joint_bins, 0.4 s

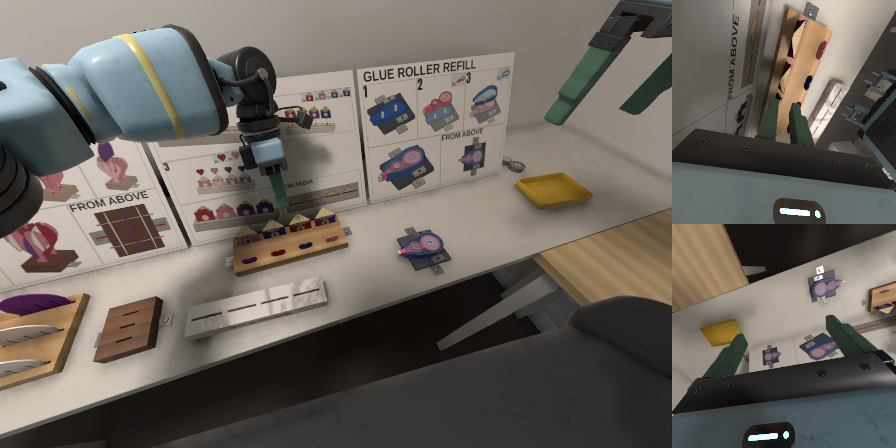R joints 22 125 29 103 127 -97 27, 418 -401 1102, 0 0 -100, 0 100 0, 110. L joints 135 4 -109 57 -52 92 -32, 555 15 904, -33 -7 -94, -93 -14 33, 17. Torso joints 330. Base. Camera 213 -17 1225, 62 -14 -77, -23 -97 0

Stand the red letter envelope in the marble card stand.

128 128 128 128 128 128 128 255 123 129 127 131 127 121 135 39 128 128 128 128
